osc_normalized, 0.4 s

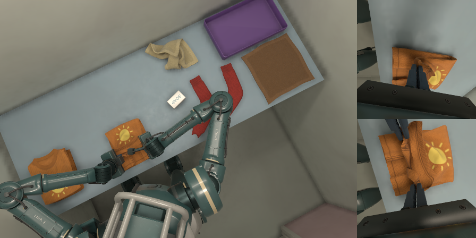R 304 -78 864, 21 22 -95, 98 0 22, 4. L 302 51 860, 19 -20 -96, 98 0 20, 4. Base. Camera 199 -188 2061, 12 -6 -99, -45 -89 0

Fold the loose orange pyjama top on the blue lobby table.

[-0.022, -0.006, -0.044, 0.000, 0.000, 0.000, 1.00, -0.035, 0.007, -0.046, 0.000, 0.000, 0.000, 1.00, 0.000, 0.000, 0.000]
